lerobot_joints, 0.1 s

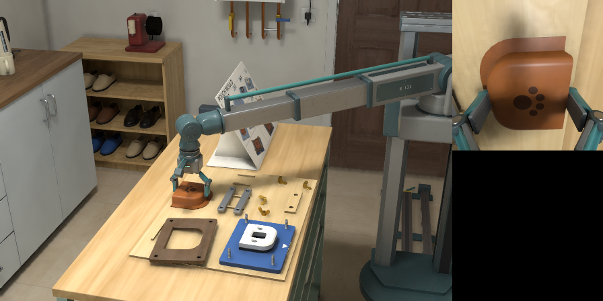R joints 57 86 232 220 0 -86 125, 544 -765 28, 0 -1 -100, -3 -100 1, 93. Torso joints 676. Base. Camera 2163 -218 996, -87 -23 -43, -25 97 -2
{"j1.pos": 57.1, "j2.pos": 86.2, "j3.pos": 232.2, "j4.pos": 219.9, "j5.pos": -0.4, "j6.pos": -86.0, "j7.pos": 124.7, "grip.pos": 96, "t1.pos": 676.2, "forward.pos": 0.0, "left.pos": 0.0, "turn_left.pos": 0.0}

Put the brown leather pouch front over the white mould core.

{"j1.pos": 57.1, "j2.pos": 86.5, "j3.pos": 232.0, "j4.pos": 219.7, "j5.pos": -0.4, "j6.pos": -86.3, "j7.pos": 124.7, "grip.pos": 92, "t1.pos": 676.2, "forward.pos": -0.2, "left.pos": 0.1, "turn_left.pos": 0.0}
